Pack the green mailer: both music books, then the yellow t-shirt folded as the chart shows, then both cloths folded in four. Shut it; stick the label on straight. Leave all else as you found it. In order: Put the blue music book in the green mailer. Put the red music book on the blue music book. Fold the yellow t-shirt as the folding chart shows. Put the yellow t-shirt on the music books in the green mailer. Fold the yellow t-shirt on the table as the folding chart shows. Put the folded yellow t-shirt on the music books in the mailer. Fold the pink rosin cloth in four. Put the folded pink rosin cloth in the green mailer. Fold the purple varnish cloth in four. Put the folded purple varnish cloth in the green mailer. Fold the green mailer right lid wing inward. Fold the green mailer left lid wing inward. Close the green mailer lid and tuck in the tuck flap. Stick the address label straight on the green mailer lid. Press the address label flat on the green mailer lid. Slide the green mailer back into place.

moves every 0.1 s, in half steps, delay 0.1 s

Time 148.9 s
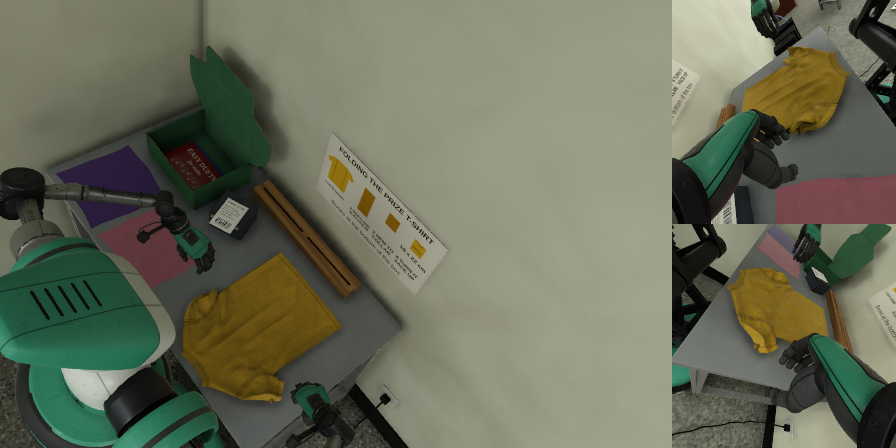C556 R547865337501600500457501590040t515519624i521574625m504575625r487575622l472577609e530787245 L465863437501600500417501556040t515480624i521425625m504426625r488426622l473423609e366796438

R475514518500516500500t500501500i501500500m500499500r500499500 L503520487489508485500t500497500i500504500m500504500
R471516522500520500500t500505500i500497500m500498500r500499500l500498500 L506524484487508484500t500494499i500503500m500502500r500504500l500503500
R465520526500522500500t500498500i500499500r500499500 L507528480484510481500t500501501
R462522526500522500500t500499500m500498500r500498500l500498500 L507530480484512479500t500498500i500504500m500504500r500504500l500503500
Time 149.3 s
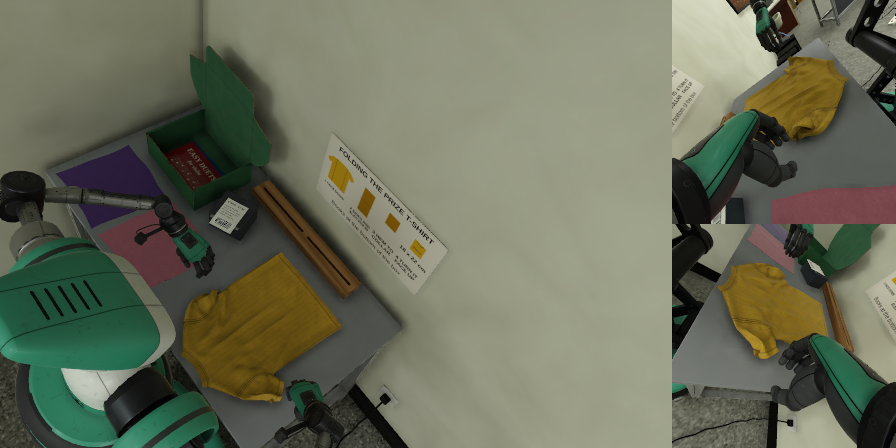C556 R541869342500600499470501595033t515524624i521571625m504573625r487573622l472575609e530789245 L466868432512599489422516561031t515475624i521429625m504428625r488430622l473428609e366800437

R462524526500522500500t500502500i500499500m500499500l500499500 L507532480486512480500t500499501
R467524524501522498500t500501500m500498500l500498500 L508532478486512483500t500496500i500504500r500503500l500504500e510540488
R473522519503522500500t500503500i500499500m500499500l500499500 L508528481488510487500t500498500i500501500m501500500
R480522514503518500500t500499500 L509524484492508491500t501491498i500505499m500502500
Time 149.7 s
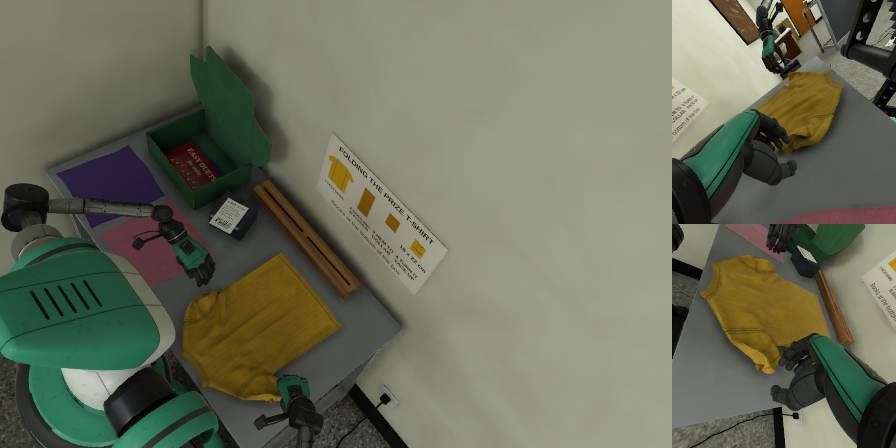C556 R534873346501600499484501599031t515524624i521570625m504571625r487571622l472573609e529794246 L468874428523595479430531564026t515473624i521433625m504432625r488433622l473431609e368809434

R485524508500514500500 L507522485497506497500t500499500i500501500
R490524505503512500500 L509520486500506500500t500497499i500501500m500501500
R493524502506512500500 L509518489500504500500t500492498i500504499m500502499
R494526500506510500500 L509516489500504500500t500501500i500499500m500500501
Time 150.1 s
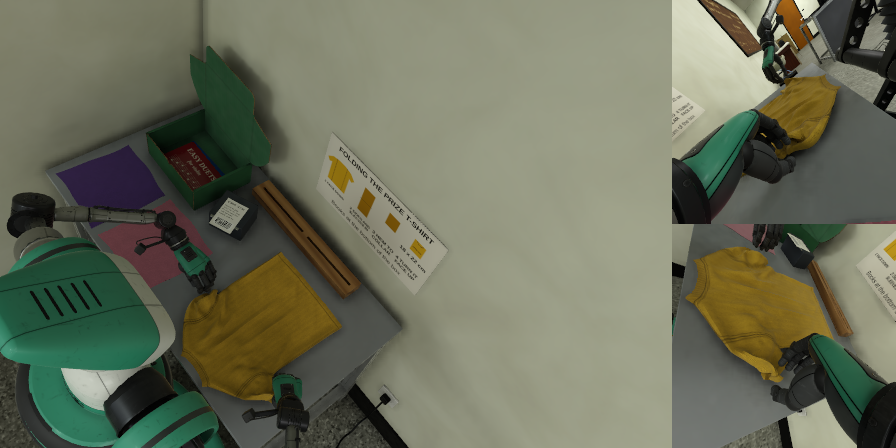C556 R532878348500600501494499600032t515523624i521570625m504571625r487571622l472573609e528798246 L470878425524594476434534566020t516469623i521435625m504434625r488434622l473432609e370814433

R494526500506510500500 L508516491500504500500t500497500i500501500m500501500
R496524502506508500500 L506514492500504500500t499507502i500497501m500500501
R497518500506506500500 L505510494i500499501
R497512500504504501500 L504506495500502500500
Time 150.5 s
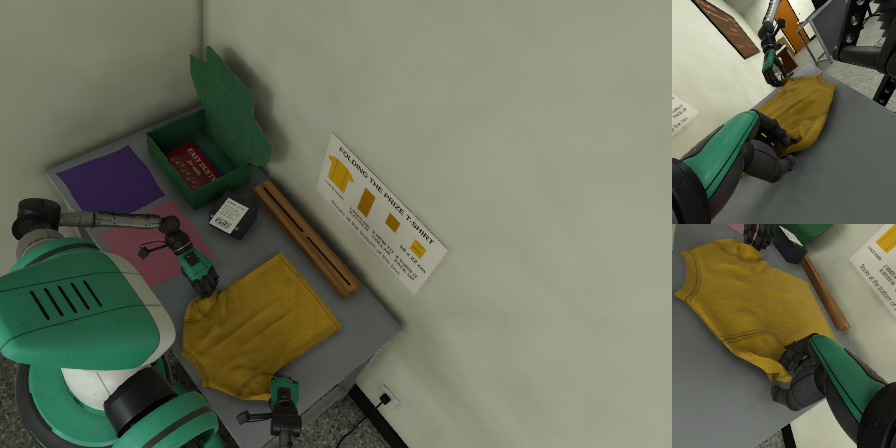C556 R530883349500600505501495600032t515523624i521570625m504571625r487571622l472573609e527800246 L472881424524594475436535568019t515469624i521435625m504434625r488434622l473432609e372817432

L501504498
R500502500
hold
hold
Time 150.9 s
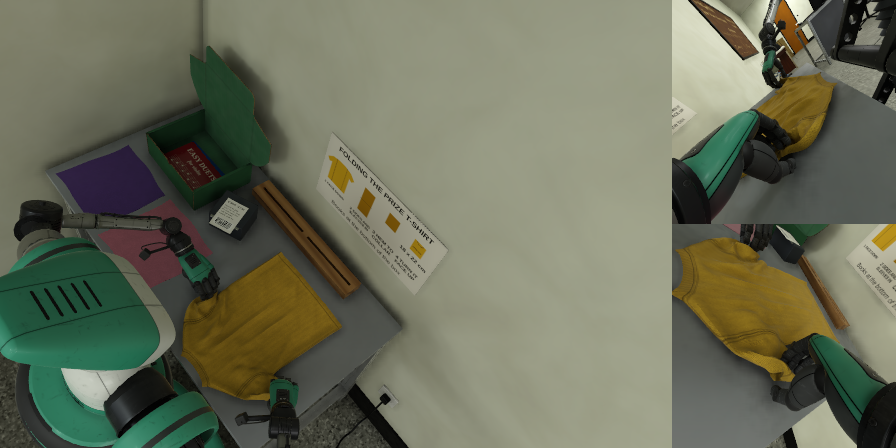C556 R530884349500600507502493600032t515523624i521570625m504571625r487571622l472573609e526801246 L472882423524594475436535569022t515472624i521435626m504434626r488434622l473432609e373817432

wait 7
R503500500m500499500r500499500 L501500498503500503500
Rt500503500i500499500r500494500l500495500 L501502498508500506500
R500502500t500501500r500499500l500499500 L503502497511500509500
R500504500498500499500t500503500i500499500r500496500l500495500 L503504497514500512500
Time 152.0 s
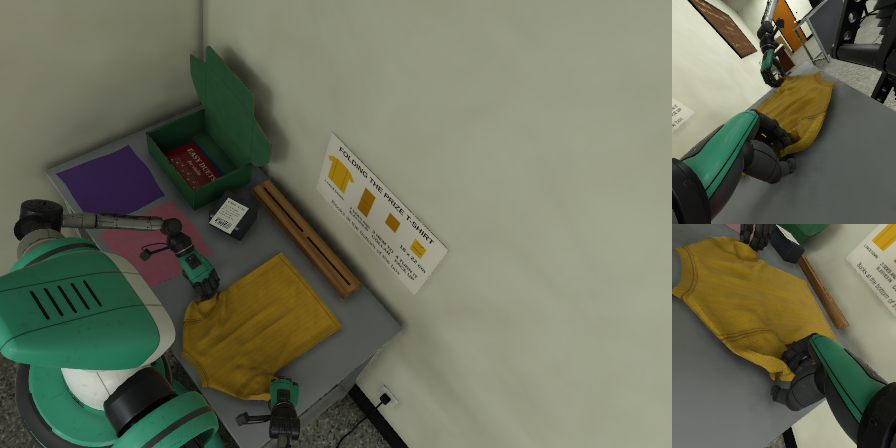C556 R531884349500600507502493600030t515525624i521570625m504570625r487568622l472571609e526801246 L472883423521595478435530570022t515472624i521435626m504434626r488434622l473432609e373816433

R500504500t500500501m500499500r500502500l500501500 L503504497514500512500
R500504500497500500500t500503500i500499500r500497500l500497500 L501504498514500512500
R501504498t500507498i500496499m500498499r500497500l500497500 L501504498511500509500
Rt500499500i500499500m500499500r500501500l500501500 L501502498509500508500
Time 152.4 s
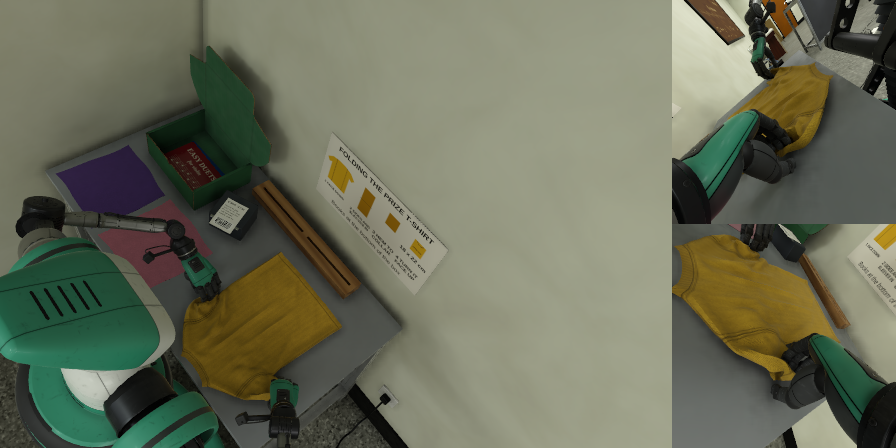C556 R531885349500600505502495600028t515526624i521569625m504569625r487567622l472569609e526802246 L472884423513598487433518572021t515471624i521435626m504434626r488434622l473432609e375815434

hold
L502502501
Rt500495501
Lt500502501
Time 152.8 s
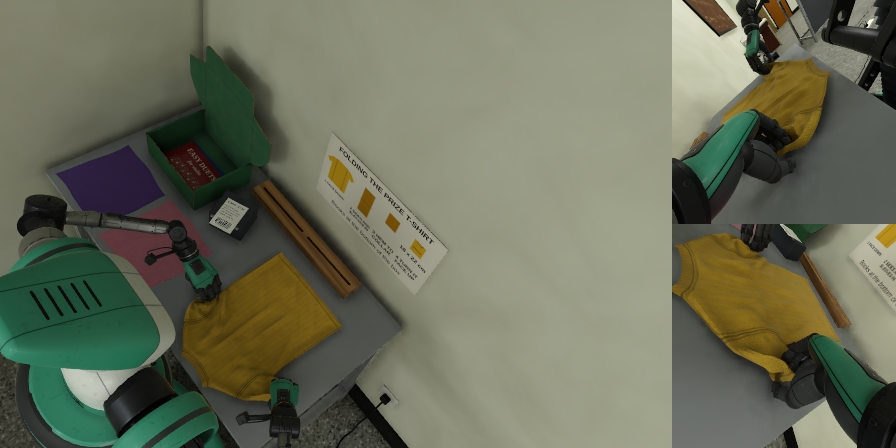C556 R531885349500600505502495600026t515527624i521568625m504568625r487569622l472570609e526802246 L472884423510599490432514572021t515470624i521435626m504434626r488434622l473432609e375815434

Rt499495501
Rt500498500i500501500r500496500l500497500 Lt500499500i500502500m500501500r500505500l500505500
Rt500504500i500498500m500499500r500495500l500495500 L500502500t500494498i500504499m500503499r500507500l500507500
Rt501510498i500495499m500498500r500495500 Lt500499500i500501500m500502500r500501500l500501500
R500504500t501517495i500491498m500496499
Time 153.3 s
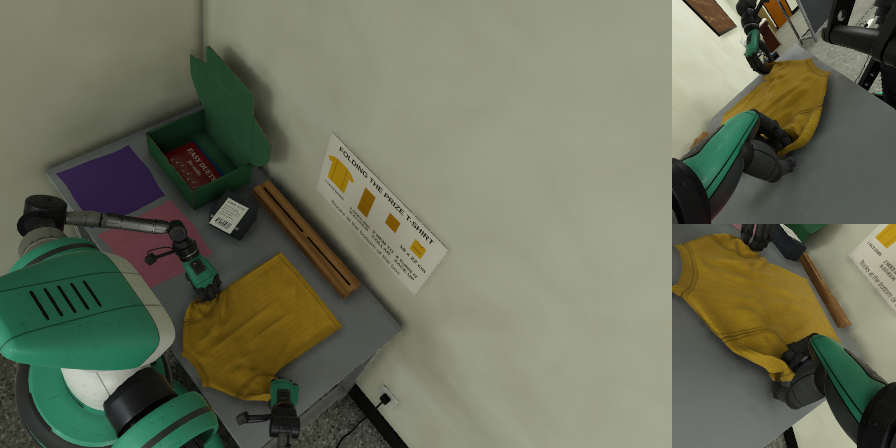C556 R531885348500600505502495600022t515530624i521566625m504567625r487564622l472566609e526802246 L472884423510599490432514572015t515467623i521437625m504436625r488439622l473437610e375815434

Rt501514496m500496499r500498500l500498500
Rt500502500i500498500m500498500r500498500 L500502500t499503501
Rt499495503i500501501r500498500l500498500
Rt499493503i500502501r500498500l500498500 Lt499504501
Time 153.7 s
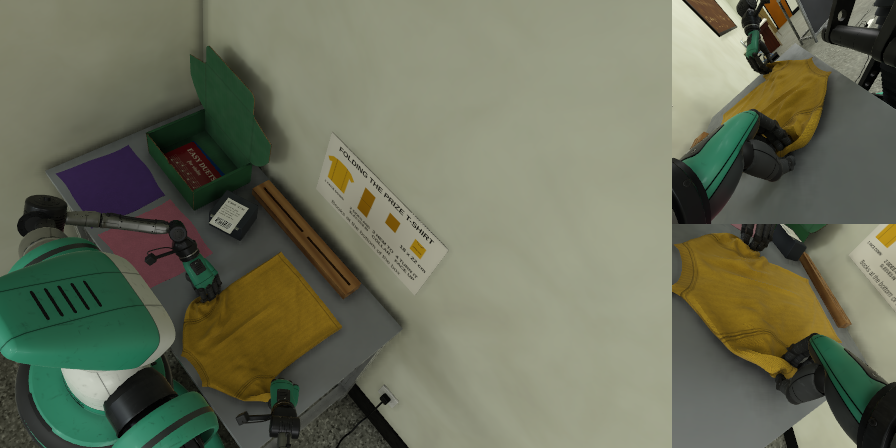C556 R531886349500600505502495600008t516539622i521561624m504564624r487562622l472564609e526802246 L472884423510599490432514572017t515468624i521436626m504436625r488436622l473434610e375815434

R498502499r500497500l501497500 L500504500
Rt500497501m500499501 Lt499505501
R500504500t500497501i500501501 Lt500499500i500502500m500501500r500505500l500504500
Rt500496501i500501501r500501500l500501500 Lt500495499i500504499m500502499r500506500l500506500
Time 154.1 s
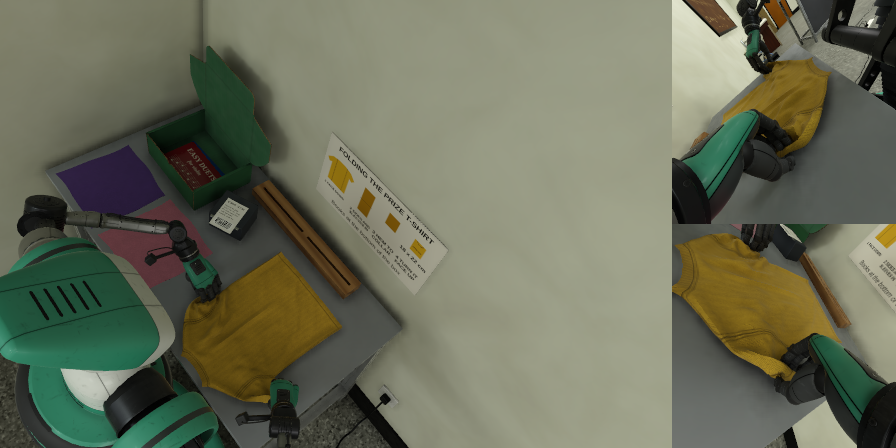C556 R531885349500600505502495600011t515536623i521562624m504563625r487559622l473561609e526802246 L472884423510599490432514572016t515468624i521437626m504437625r488437622l473435610e375815434

Rt500496501i500502501m500501500r500502500l500502500 L500502500t501489497i500506498m500503499
R501502498t500502500i500501500m500499500r500499500l500499500 L500502500t501483494i499509497m500505498r500503499l500503500
Rt501507498i500498499m500498499 Lt501487495l500502500
Rt501509497i500496499m500497499 Lt500495498i500503499r500502500
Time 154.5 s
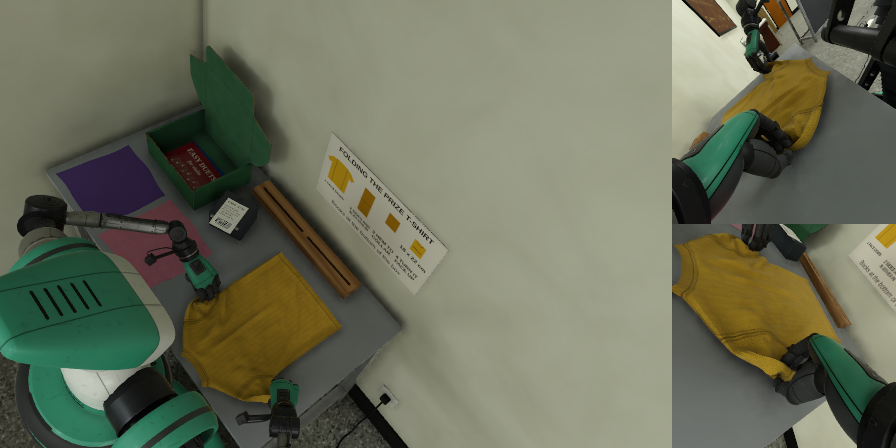C556 R531885349500600505502495600009t516537623i521561624m504562625r487559622l473561609e526802246 L472884423510599490432514572000t516456621i520443624m504441624r488442621l473440610e375815434

Rt500506498i500497499 L500502500m500501500
R498502499t500502500i500499500m500499500 L500504500t501498500
Rt500499500 Lt500499500i500503499l500501500
Rt500499501r500499500l500499500 L501502498t500500501i500502500
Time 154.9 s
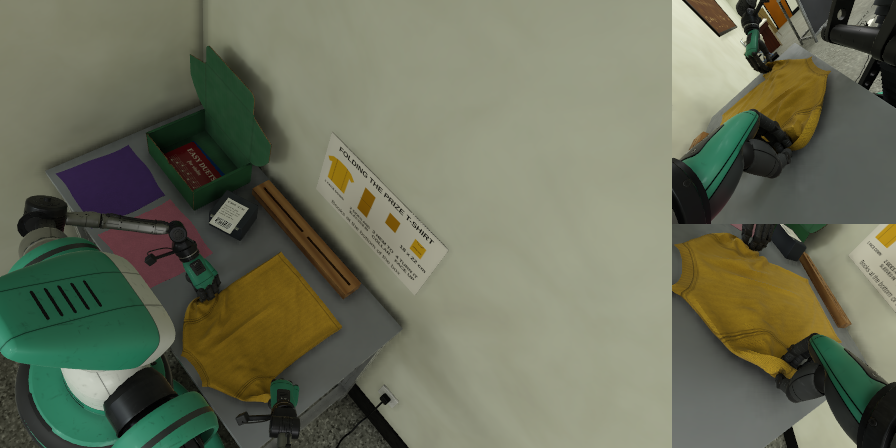C556 R531886348500600505502495600002t516542622i521559624m504560624r487558622l473560609e526802246 L472885423510599490432514572000t516456621i521442624m504442624r488444622l473441610e375816434

R500502500t500498501i500501501 L501504498t500501501m500500501r500501500
Rt500497502m500501501 L500502500t500502501i500501500l500501500
R500504500l500499500 Lt500503501r500502500l500502500
Rt500498501m500500501r500499500 Lt500504501
R500504500t500502499i500499500m500499500l500498500 L500504500t501500500i500501500
R500502500t500503499m500498500r500498500 Lt500499500i500502500
